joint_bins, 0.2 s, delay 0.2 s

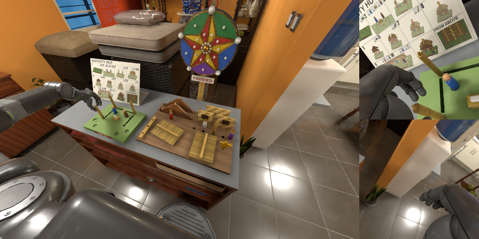R joints 7 117 24 108 -76 77 -143, 381 -395 462, 0 0 -100, 98 -17 0, 96, tips 15 -12 123, 21 106 124, 4 106 125, -13 107 122, -28 104 102. L joints 69 89 -82 72 90 -38 6, 420 692 134, 4 2 -100, -93 -38 -4, 33, tips 15 -23 124, 24 -71 126, 6 -71 125, -10 -41 66, -21 -39 58. Torso joints 337. Base. Head 20 46. Camera 72 29 608, 64 24 -73, 34 -94 0

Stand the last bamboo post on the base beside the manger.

128 128 128 128 128 128 128 255 128 128 128 128 128 128 128 128 128 128 128 128 128 128 128 127 126 133 159 92 113 178 86 128 128 128 128 128 128 128 128 128 128 128 128 128 128 128 128 128 128 128 128 128
